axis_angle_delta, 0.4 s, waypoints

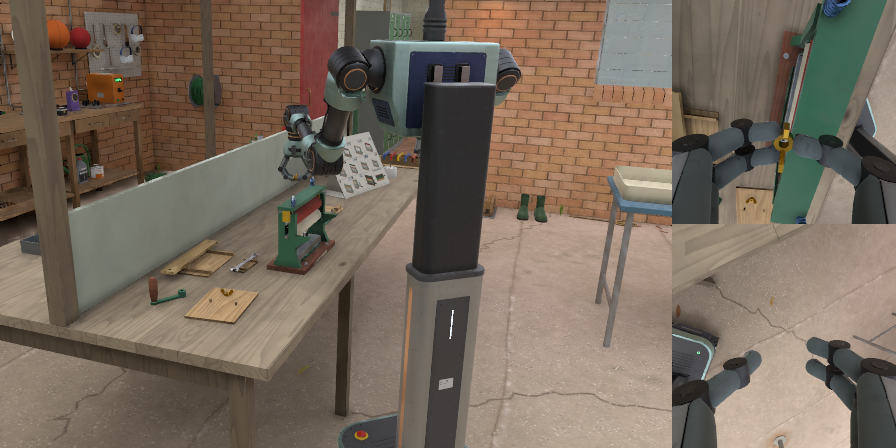R 636 -320 320, 13 -22 -97, 47 -84 26, 42, tips 0 -30 145, 12 29 146, -12 28 146. L 541 247 274, 1 1 -100, -50 -86 -1, 9, tips 0 15 129, 12 -11 130, -12 -10 130. Base. Camera -1497 851 800, 89 -33 -31, -34 -94 3

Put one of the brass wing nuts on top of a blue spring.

right position: 0.0 0.0 0.0; gripper: 4.2; thumb: 0.0 0.0 0.0; index: 0.0 0.0 0.0; middle: 0.0 0.0 0.0
left position: 6.4 -7.6 1.6; rotation: 0.01 0.09 -1.00 6.2; gripper: 0.0; thumb: 0.0 -0.2 -0.1; index: 0.0 0.3 -0.2; middle: 0.0 0.1 -0.1
base: 0.0 0.0 0.0
